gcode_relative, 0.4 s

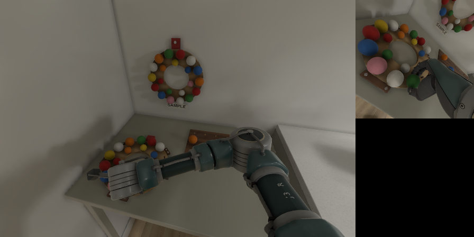R 466 72 37, 1 1 -100, 96 -26 1, 34, tips 14 22 124, 24 71 125, 6 71 124, -11 43 56, -22 42 51. Base. Head -7 36. Camera 136 -14 559, 81 -10 -58, -13 -99 0

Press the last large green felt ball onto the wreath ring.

G91 G1 X1.9 Y-0.6 Z14.1 A0.0 B0.0 C0.0 S19.3
M100 (thumb) -2.4 -11.3 7.1
M100 (index) -0.2 6.1 2.1
M100 (middle) 1.1 5.1 2.3
